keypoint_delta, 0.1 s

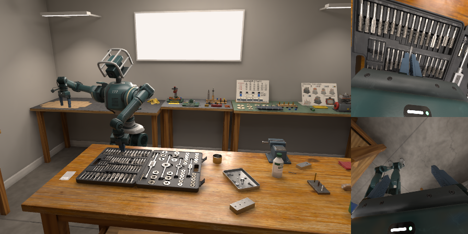R -923 516 2050, 1 100 0, -80 1 61, 110. L -343 672 1489, 5 94 34, 99 0 -15, 5. Base. Camera 756, 0 29 96, 100 1 0

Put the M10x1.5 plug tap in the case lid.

R500500500 L515492492495500501504500500 B500500500
